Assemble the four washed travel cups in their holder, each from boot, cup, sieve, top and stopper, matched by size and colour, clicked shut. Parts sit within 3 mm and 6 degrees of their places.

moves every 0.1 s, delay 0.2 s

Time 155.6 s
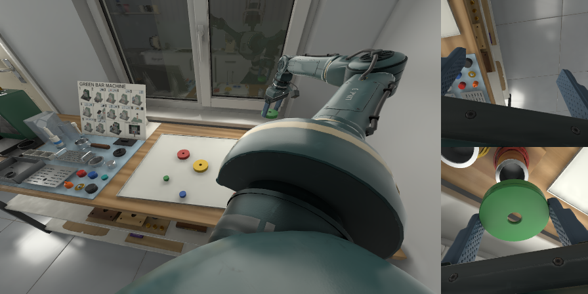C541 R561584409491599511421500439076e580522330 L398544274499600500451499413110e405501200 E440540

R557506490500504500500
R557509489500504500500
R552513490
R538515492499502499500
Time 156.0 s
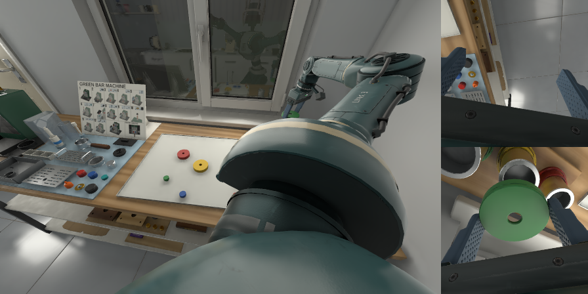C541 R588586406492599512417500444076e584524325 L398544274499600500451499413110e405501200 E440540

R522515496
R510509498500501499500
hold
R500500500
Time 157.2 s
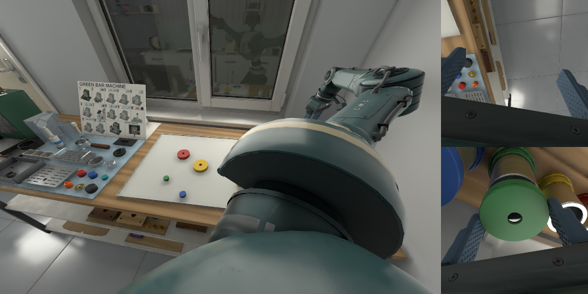C541 R604594401493599512416500446076e587529323 L398544274499600500451499413110e405501200 E440540

R500511500
R500511500
R500511500
R500511501
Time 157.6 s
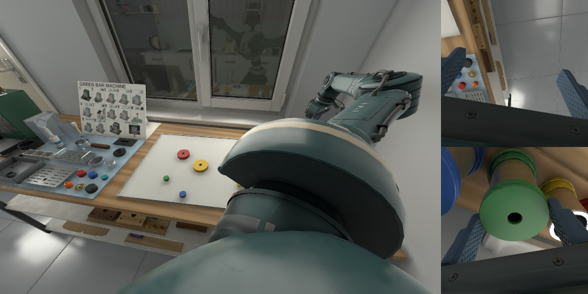C541 R604597401493599512416500446076e587530324 L398544274499600500451499413110e405501200 E440540

hold
hold
hold
R500505501
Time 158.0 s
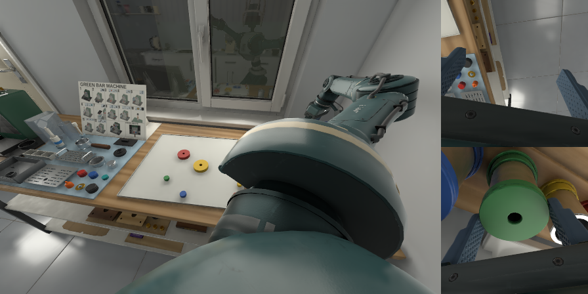C541 R604599402492599513415500447076e587531324 L398544274499600500451500413110e405501201 E440540

R500500500499500500511
R500499500
hold
hold
R500498500
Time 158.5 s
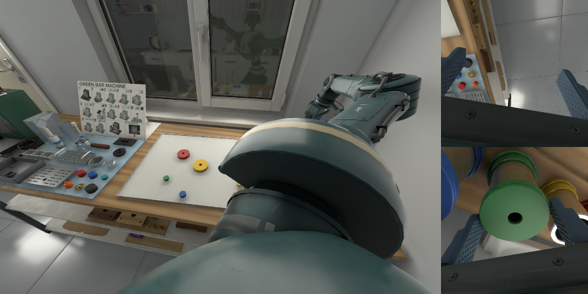C542 R604598401492599512415500447085e587531323 L398544274499600500451499413110e405501200 E440540

R500491500
R497482500500500500496e499488498
R487472500500499500500
R475468500499498499500
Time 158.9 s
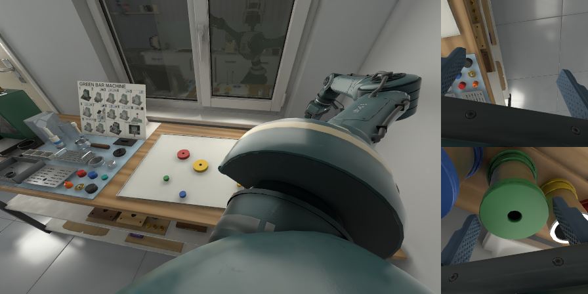C541 R604596401492599512415500447087e587529323 L398544274499600500451499413110e405501200 E440540

R461476500499498499500
R451490500499497499500
R444503501499497500500
R444510500499497500500
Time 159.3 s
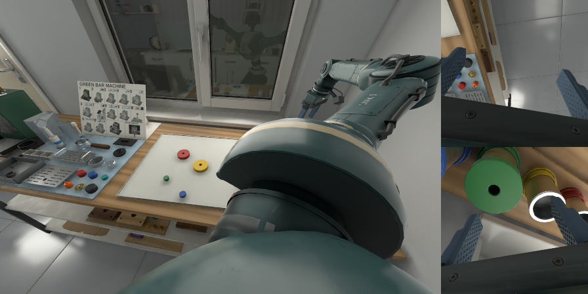C541 R595586401494599511417501445083e587522321 L398544274499600500451499413110e405501200 E440540

R444513497499497499500
R444514494498497499500
R444514492498497500500
R445514491499496500500
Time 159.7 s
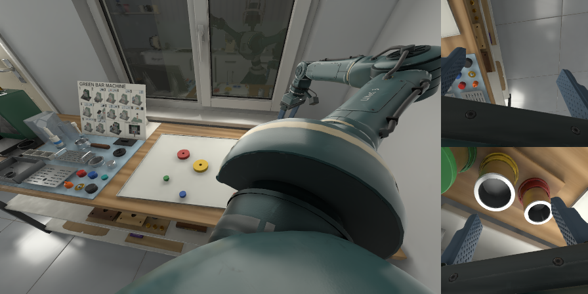C541 R571589400495599509419501441083e585519322 L398544274499600500451499413110e405501200 E440540

R446514489499496499500
R445514487499497499500
R446513486499497499500
R446513484498497500500
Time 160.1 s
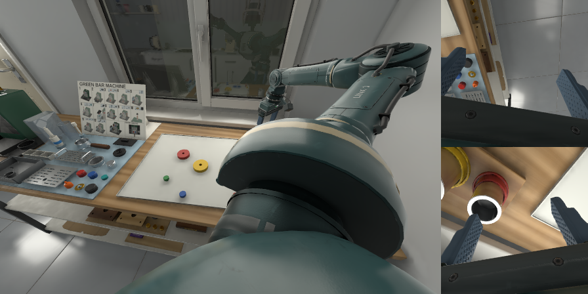C541 R546595395496600507422501437083e580519328 L398544274499600500451499413110e405501200 E440540

R447514483498497500500
R447514482499497499500
R447514480499497499500
R448514479498497499500
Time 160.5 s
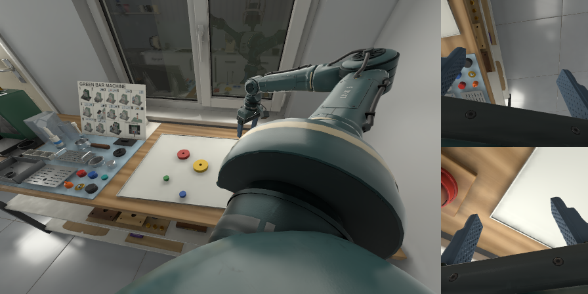C541 R524601388497600504425501434083e574524335 L398544274499600500451499413110e405501200 E440540

R450514477498497499500
R451514474499497500500
R452514471499497500500
R453514469499497499500
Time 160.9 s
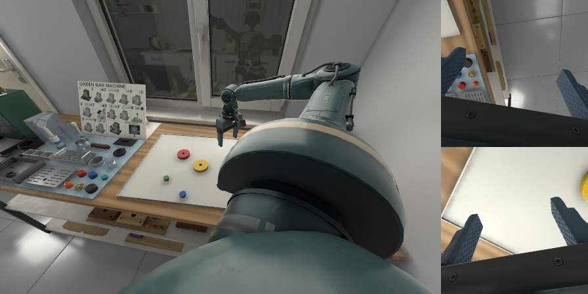C541 R503606379499600502428501431083e566533343 L398544274499600500451499413110e405501200 E440540

R456516468499497499500
R460519469499497499500
R472520478499498500500
R484517488499498500500
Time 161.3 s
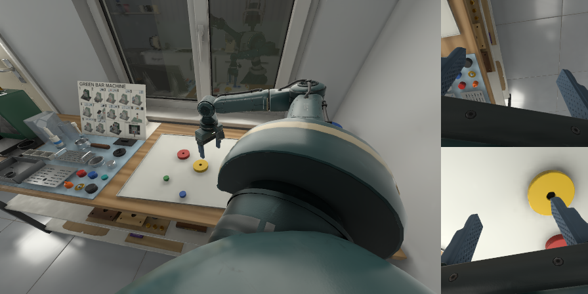C541 R486612367500600501431501428083e558542348 L398544274499600500451499413110e405501200 E440540

R494510495
R498504498
hold
hold
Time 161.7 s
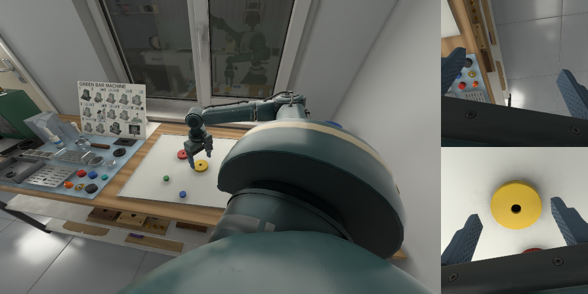C541 R478618361500600500433500426083e551550351 L398544274499600500451499413110e405501200 E440540

R498508502
R496516504
R496521503
R498519502
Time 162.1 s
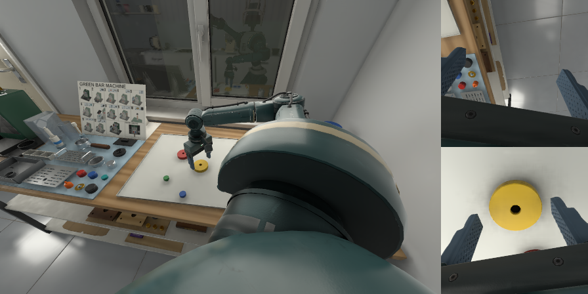C541 R477622361500600500433500426083e550551351 L398544274499600500451499413110e405501200 E440540

R500511501
R500504500
hold
R500500500500500500474
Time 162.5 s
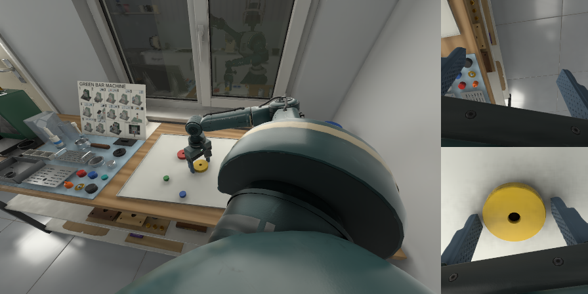C541 R477627362500600500433500426083e549553351 L398544274499600500451499413110e405501200 E440540

hold
hold
hold
R501499500
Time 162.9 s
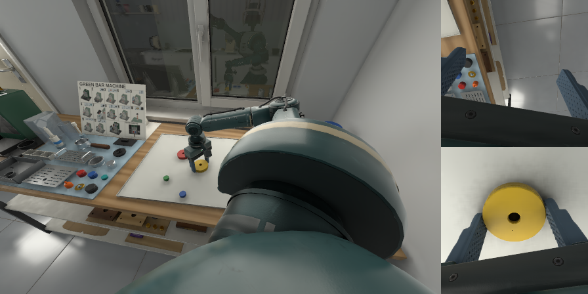C541 R477627362500600500433500426069e549553351 L398544274499600500451499413110e405501200 E440540

R502492501
R506484502
R518475507
R531472513
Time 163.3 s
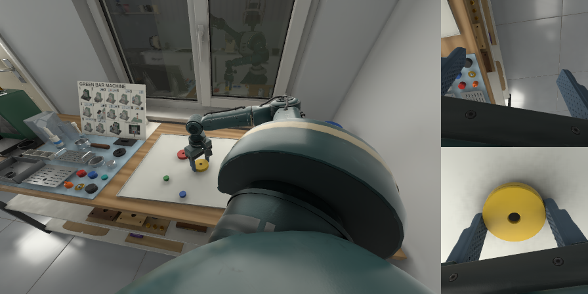C541 R477625362500600500433500426068e549553351 L398544274499600500451499413110e405501200 E440540

R542475518
R547482519
R549486520
R549486521
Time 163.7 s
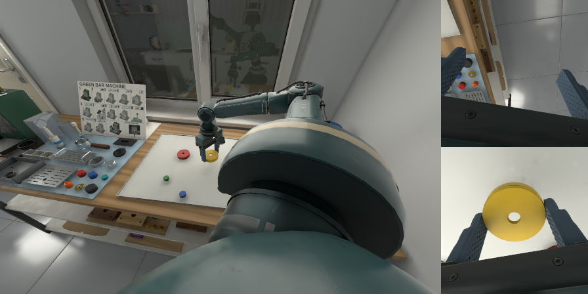C541 R493614369500600500433500426068e562538346 L398544274499600500451499413110e405501200 E440540

R550487521e521471481
R550487521e519476481
R550487521e517480481
R549487521
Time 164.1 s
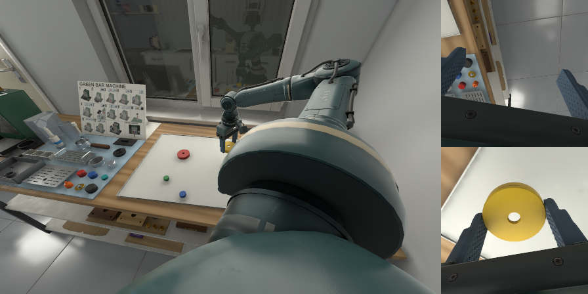C541 R511609377500600500433500426068e569527341 L398544274499600500451499413110e405501200 E440540

R549487521
R549487520
R550487520
R550487520
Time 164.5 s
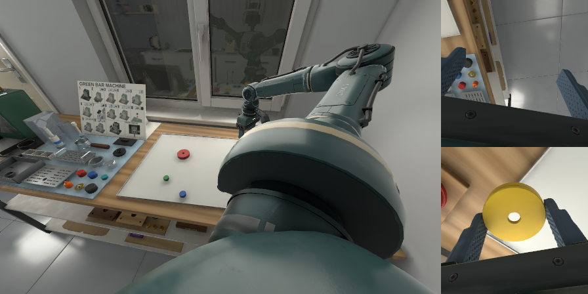C541 R534603387500600500433500426068e576519332 L398544274499600500451499413110e405501200 E440540

R550487521
R550488520
R549488520
R549488520
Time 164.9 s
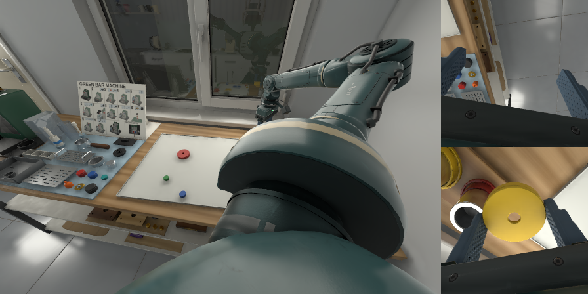C541 R552598394499600500433499426068e579518329 L398544274499600500451499413110e405501200 E440540

R548491520
R544496519
R531504513
R516509507
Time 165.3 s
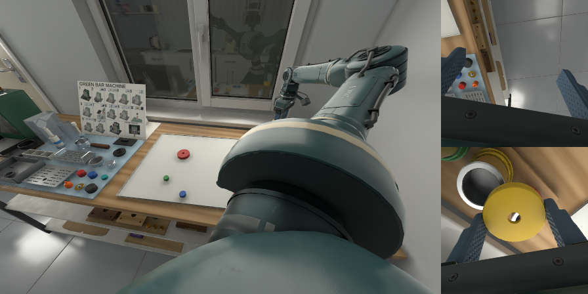C541 R572594403499600500433499426068e579520330 L398544274499600500451499413110e405501200 E440540

R506507503
hold
hold
hold
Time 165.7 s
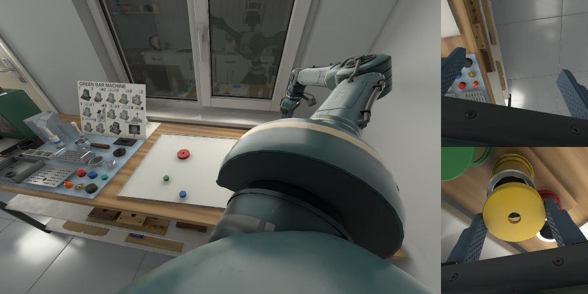C541 R578596406500600500433500426068e577524333 L398544274499600500451499413110e405501200 E440540

R504501497
R507503494
R507505494
R503507497
R501508499
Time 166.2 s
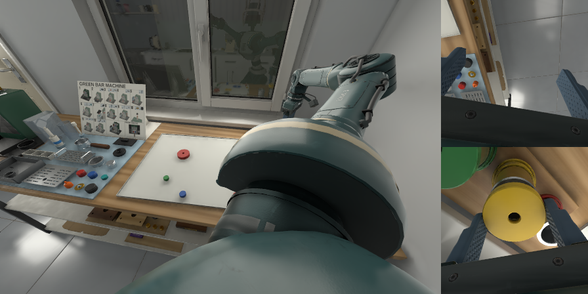C541 R581598404500600500433500426068e579524331 L398544274499600500451499413110e405501200 E440540

R500510499
R500511500
R500511500
R500511500
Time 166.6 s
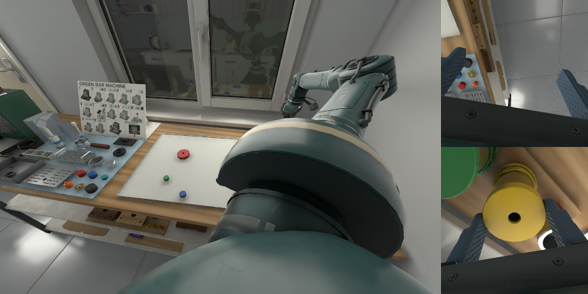C541 R581601404500600500432500426068e579524332 L398544274499600500451499413110e405501200 E440540

R500512500
R500512500
R500512501
hold
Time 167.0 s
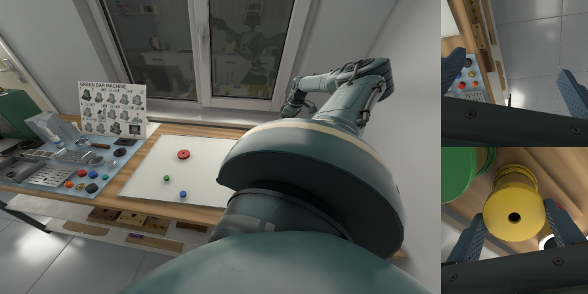C541 R581603405500600501432500426068e579526333 L398544274499600500451500413110e405501201 E440540

hold
R499506501
R499501501499500499511
R500500500
R500500500500500500500
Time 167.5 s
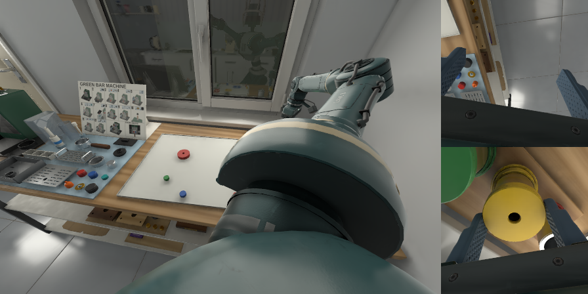C541 R581602404500600500432500427070e578525332 L398544274499600500451499413110e405501201 E440540

hold
R500497500
R499491501
R496484503
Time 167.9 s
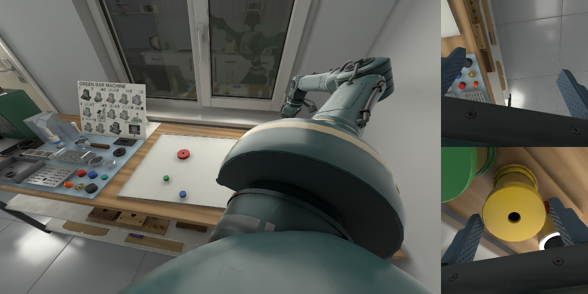C541 R581602404500600500432500426079e578525332 L398544274499600500451499413110e405501200 E440540

R487481508500499500500
R477484514500497500496
R465493516500496500500
R457502514500496500500
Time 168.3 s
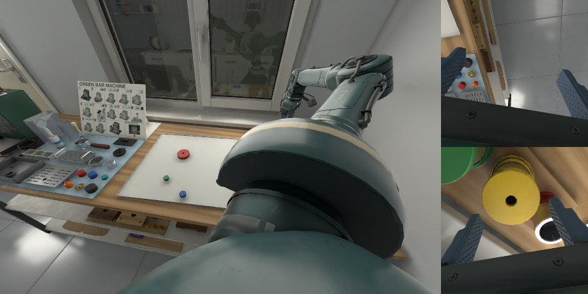C541 R576595407500600500434500425079e577525334 L398544274499600500451499413110e405501201 E440540

R450507508500496500500
R446509502500496500500
R444509498500495500500
R445509496500495501500
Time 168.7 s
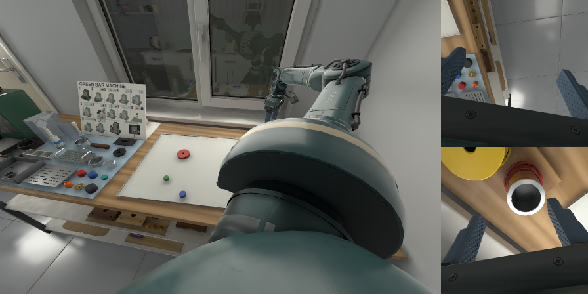C541 R556597410500600500438500422075e572528338 L398544274499600500451499413110e405501200 E440540

R445508494500495501500
R445508492500495500500
R446509491500496500500
R446509491500496500500
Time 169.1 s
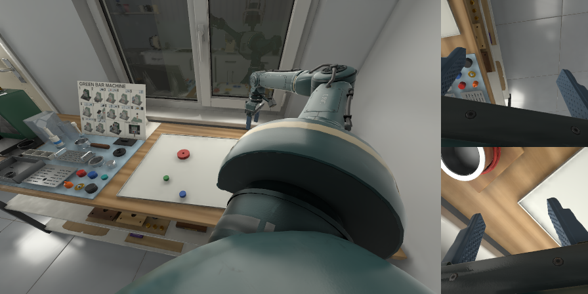C541 R536600408500600500443500418075e569530341 L398544274499600500451499413110e405501200 E440540

R446509490500495501500
R445508489500495501500
R446508489500495500500
R446509488500496500500
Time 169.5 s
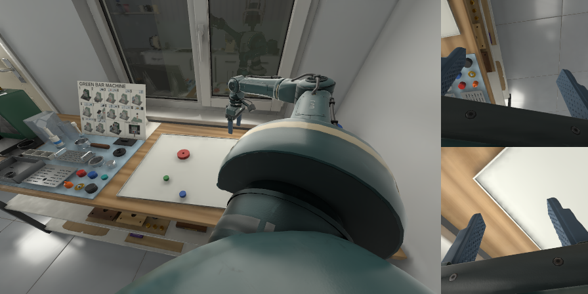C541 R514604404500600500449500414075e562537346 L398544274499600500451499413110e405501200 E440540

R446509487500496500500
R447509485500495500500
R448509483500495500500
R448509481500495500500
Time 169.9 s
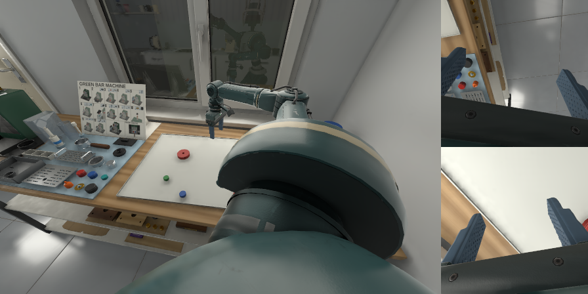C541 R489608398500600500455500411075e548549352 L398544274499600500451499413110e405501200 E440540

R450508479500495500500e468515504
R451509476500495500500e468511503
R454511474500496500500
R458515475500496501500
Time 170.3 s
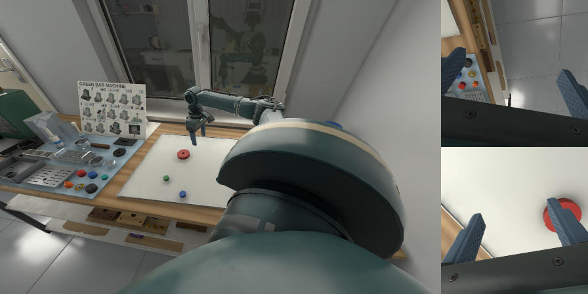C541 R470611390500600500461500408075e537555353 L398544274499600500451499413110e405501200 E440540

R470516482500497501500
R483516490
R494510496
hold
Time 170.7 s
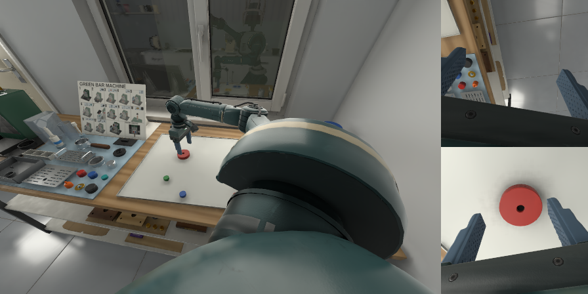C541 R455618381500600500465500406075e525561353 L398544274499600500451499413110e405501200 E440540

R500500500
hold
R499501500
R497507501
R495515502
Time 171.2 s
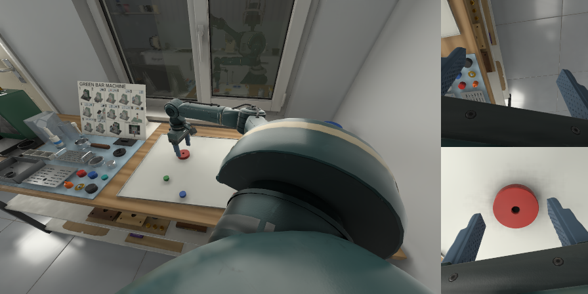C541 R454619380500600500465500406075e524562353 L398544274499600500451499413110e405501200 E440540

R495520502
R497519501
R499511500
R500504500
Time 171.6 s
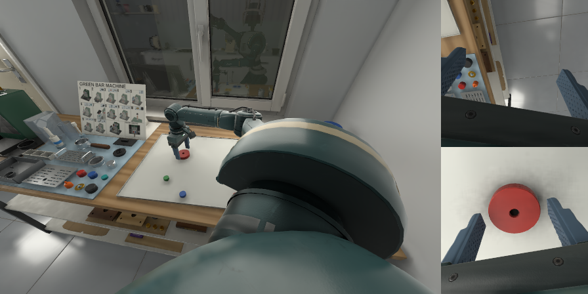C541 R453626381500600500465500406075e522564352 L398544274499600500451499413110e405501200 E440540

hold
R501500500500500500474
R500500500
hold
hold
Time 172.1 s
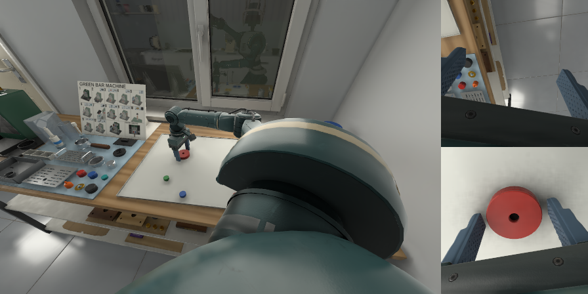C541 R453627381500600500465500406075e522565352 L398544274499600500451499413110e405501200 E440540

hold
hold
R500499500
R502492501
R506484504
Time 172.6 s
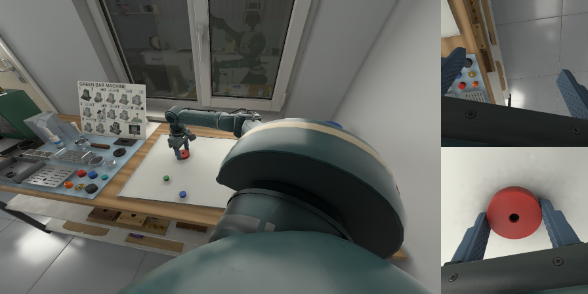C541 R453627381500600500465500406060e522565352 L398544274499600500451499413110e405501200 E440540

R516476512500501500500
R527473520500502500500
R538477527500503500500
R542484529500504500500
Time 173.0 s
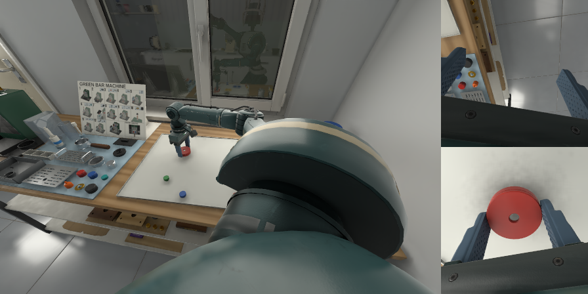C541 R457619384500600500465500406060e527561353 L398544274499600500451499413110e405501200 E440540

R546488529500504499500
R546488526500504499500
R549488524500504500500
R550489521500503500500
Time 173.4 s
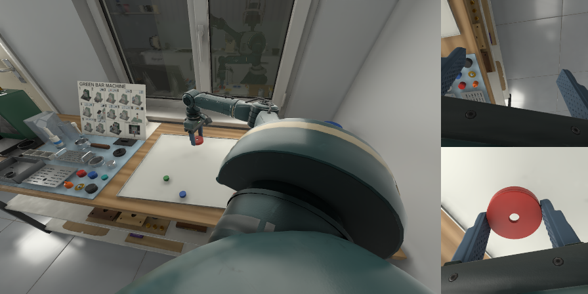C541 R475613396500600500460500408060e538555353 L398544274499600500451499413110e405501200 E440540

R550489519500503500500
R551489517500504500500
R551489515500504500500
R552488514500504499500
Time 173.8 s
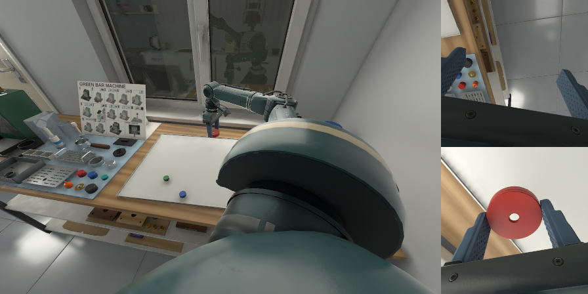C541 R492609404500600500456500410060e546550352 L398544274499600500451499413110e405501200 E440540

R553488512500503499500
R553489509500503500500
R553489506500504500500
R554489504500504500500
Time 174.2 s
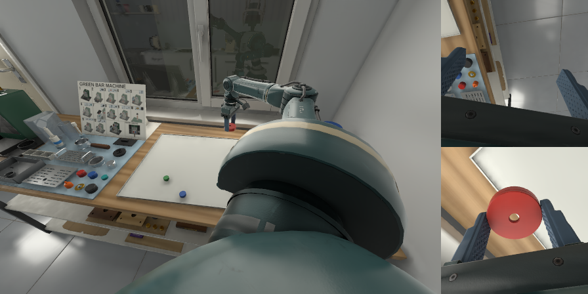C541 R517603411500600500451500413060e559540348 L398544274499600500451499413110e405501200 E440540

R554489500500504500500e521480486
R553490496500504500500e521481484
R551493493500503500500e519481484
R548497492500503499500
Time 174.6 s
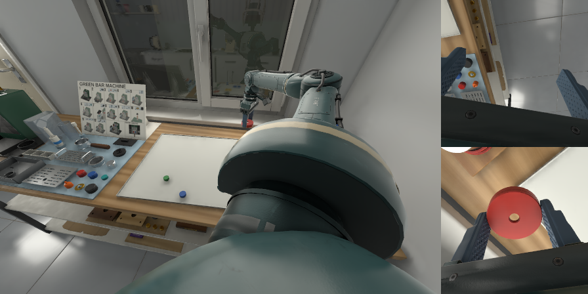C541 R539599412500600500446500416060e568532342 L398544274499600500451499413110e405501200 E440540

R533504493
R518509496500501500500
R507508499
R503503500
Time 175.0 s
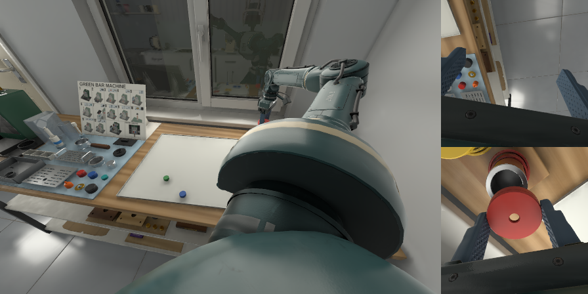C541 R555599409500600500443500418060e572527338 L398544274499600500451499413110e405501200 E440540

hold
hold
R503501497
R507502495
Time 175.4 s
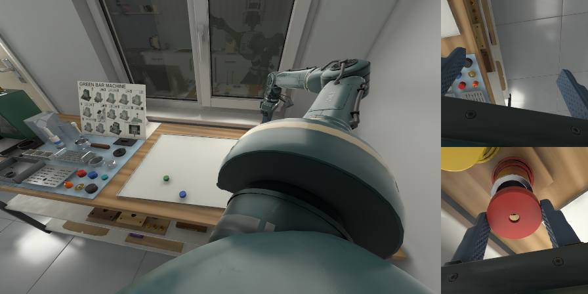C541 R557600409500600500443500418060e572527338 L398544274499600500451499413110e405501200 E440540

R507504495
R504507497
R502509499
R500510500
